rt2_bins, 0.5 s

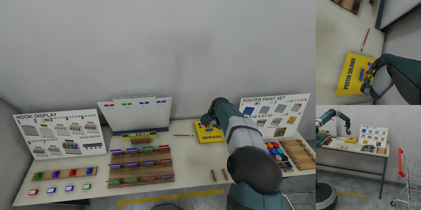R 326 606 108, 57 -17 -81, -64 53 -56, 7, tips 18 31 106, 18 62 108, 6 44 74. Base. Head 83 52. Camera -50 248 825, 8 62 -78, 99 -12 0

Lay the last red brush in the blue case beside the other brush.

0 102 129 123 149 137 82 235 128 128 128 128 128 128 128 128 128 128 128 128 128 128
